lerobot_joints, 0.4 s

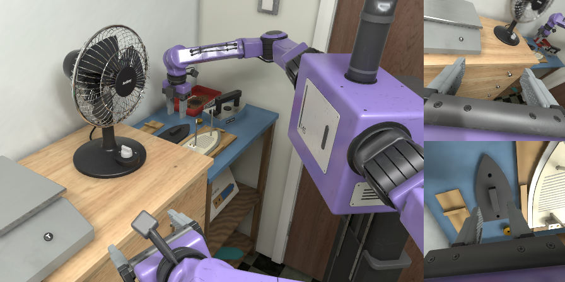R joints 142 96 29 96 -65 -99 -17, 412 -548 93, -1 0 -100, -77 63 1, 43. L joints 136 88 46 103 -6 -67 138, 511 301 321, 35 -87 -36, -87 -44 22, 94. Torso joints 814. Base. Camera 495 757 775, -14 -84 -52, -99 13 5
{"right_j1.pos": 142.5, "right_j2.pos": 95.8, "right_j3.pos": 28.9, "right_j4.pos": 95.8, "right_j5.pos": -65.1, "right_j6.pos": -98.8, "right_j7.pos": -17.5, "right_grip.pos": 46, "left_j1.pos": 135.9, "left_j2.pos": 88.0, "left_j3.pos": 45.7, "left_j4.pos": 102.9, "left_j5.pos": -6.2, "left_j6.pos": -66.7, "left_j7.pos": 138.1, "left_grip.pos": 100, "t1.pos": 814.2, "forward.pos": 0.0, "left.pos": 0.0, "turn_left.pos": 0.0}

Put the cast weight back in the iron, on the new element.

{"right_j1.pos": 141.9, "right_j2.pos": 95.3, "right_j3.pos": 27.3, "right_j4.pos": 95.4, "right_j5.pos": -66.5, "right_j6.pos": -95.4, "right_j7.pos": -19.0, "right_grip.pos": 46, "left_j1.pos": 135.9, "left_j2.pos": 88.0, "left_j3.pos": 45.7, "left_j4.pos": 102.9, "left_j5.pos": -6.1, "left_j6.pos": -66.7, "left_j7.pos": 138.0, "left_grip.pos": 100, "t1.pos": 814.2, "forward.pos": 0.0, "left.pos": 0.0, "turn_left.pos": 0.0}
